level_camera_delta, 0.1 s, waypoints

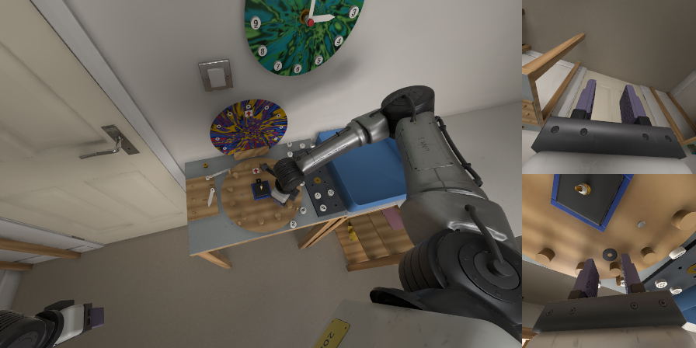R 79 645 280, 0 100 1, 59 0 81, 38. L -418 572 -77, 0 100 1, -92 0 -40, 40. Base. Head -43 59. Camera 693, 0 86 51, 100 0 0

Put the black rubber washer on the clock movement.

R503509498500496500500 L500500501 B500500500 E496498
